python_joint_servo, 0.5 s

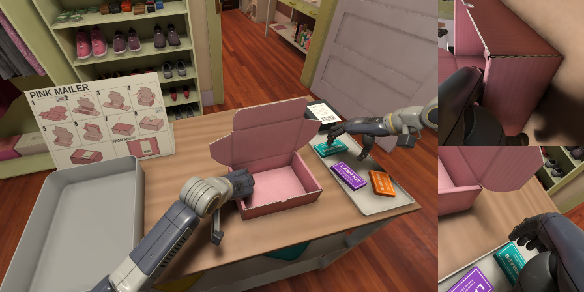R joints 72 87 -90 99 94 -51 -11, 507 -259 94, 4 3 -100, 81 59 5, 79, tips 15 0 125, 21 93 125, 4 94 125, -12 94 122, -28 94 107. L joints 60 57 -92 111 57 -53 -55, 484 103 25, 61 6 -79, 0 100 8, 40, tips 15 -19 124, 21 -74 125, 4 -74 125, -12 -75 122, -28 -77 109. Torso joints 509. Base. Camera 154 183 584, 68 -8 -73, -18 -98 -5
right.servo_j([1.248, 1.517, -1.574, 1.727, 1.642, -0.885, -0.192])
right.gripper.move(0.079)
right.move_thumb(0.015, 0.000, 0.125)
right.move_index(0.021, 0.093, 0.125)
right.move_middle(0.004, 0.094, 0.125)
right.move_ring(-0.012, 0.094, 0.122)
right.move_little(-0.028, 0.094, 0.107)
left.servo_j([1.045, 0.988, -1.604, 1.945, 0.998, -0.916, -0.963])
left.gripper.move(0.040)
left.move_thumb(0.015, -0.019, 0.124)
left.move_index(0.021, -0.074, 0.125)
left.move_middle(0.004, -0.074, 0.125)
left.move_ring(-0.012, -0.075, 0.122)
left.move_little(-0.028, -0.077, 0.109)
torso.move(0.509)
base.move(0.000, 0.000, 0.000)

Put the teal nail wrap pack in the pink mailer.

right.servo_j([1.077, 1.554, -1.666, 1.555, 1.390, -0.832, 0.345])
right.move_thumb(0.015, -0.001, 0.124)
right.move_index(0.021, 0.094, 0.125)
right.move_middle(0.004, 0.093, 0.125)
right.move_little(-0.028, 0.095, 0.107)
left.servo_j([1.048, 0.983, -1.611, 1.943, 0.993, -0.911, -0.966])
left.move_thumb(0.016, -0.019, 0.124)
left.move_little(-0.028, -0.078, 0.109)
torso.move(0.511)
